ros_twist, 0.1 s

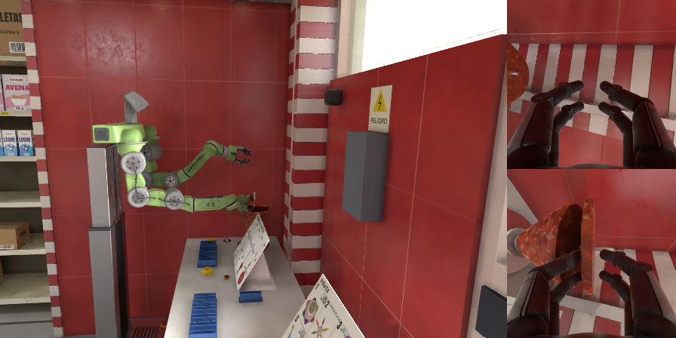R 679 124 310, 48 84 -26, 13 23 96, 24, tips 18 -20 145, 18 20 147, -18 20 146, -18 -20 146. L 667 170 589, 87 43 -26, 23 11 97, 23, tips 19 19 146, 18 -20 147, -18 -20 147, -18 20 147. Base. Camera 484 -1811 864, 11 98 -17, 99 -11 1

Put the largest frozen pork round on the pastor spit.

right_twist: {linear: {x: -0.008, y: -0.019, z: -0.051}, angular: {x: -0.39, y: 0.25, z: 0.00}}
right_gripper: {position: 0.028}
right_thumb: {thumb_x: 0.000, thumb_y: 0.000, thumb_z: 0.000}
right_index: {index_x: 0.000, index_y: 0.000, index_z: 0.000}
right_middle: {middle_x: 0.000, middle_y: 0.000, middle_z: 0.000}
right_ring: {ring_x: 0.000, ring_y: 0.000, ring_z: 0.000}
left_twist: {linear: {x: 0.000, y: 0.000, z: 0.000}, angular: {x: 0.00, y: 0.00, z: 0.00}}
left_gripper: {position: 0.023}
left_thumb: {thumb_x: 0.000, thumb_y: 0.000, thumb_z: 0.000}
left_index: {index_x: 0.000, index_y: 0.000, index_z: 0.000}
left_middle: {middle_x: 0.000, middle_y: 0.000, middle_z: 0.000}
left_ring: {ring_x: 0.000, ring_y: 0.000, ring_z: 0.000}
cmd_vel: {linear: {x: 0.000, y: 0.000}, angular: {z: 0.00}}
